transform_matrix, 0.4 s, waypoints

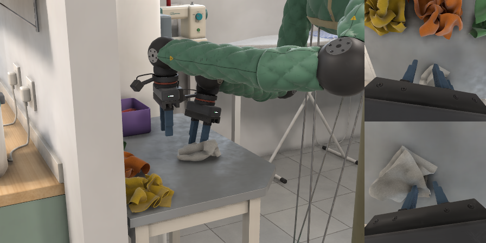R 573 -4 23, 22 10 -97, 40 -92 0, 38. L 696 113 117, 0 0 -100, 0 -100 0, 39. Base. Camera 1019 1442 560, -25 -92 -30, -96 27 -2
right matrix: 0.888 0.403 0.222 0.573 0.390 -0.915 0.101 -0.004 0.243 -0.003 -0.970 0.023; gripper: 0.038
left matrix: 1.000 -0.002 -0.003 0.696 -0.002 -1.000 -0.004 0.113 -0.003 0.004 -1.000 0.117; gripper: 0.039
base: 0.000 0.000 0.000

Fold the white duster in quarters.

right matrix: 0.889 0.403 0.219 0.572 0.392 -0.915 0.093 -0.004 0.238 0.003 -0.971 0.020; gripper: 0.032
left matrix: 1.000 -0.002 -0.003 0.696 -0.002 -1.000 -0.004 0.114 -0.003 0.004 -1.000 0.117
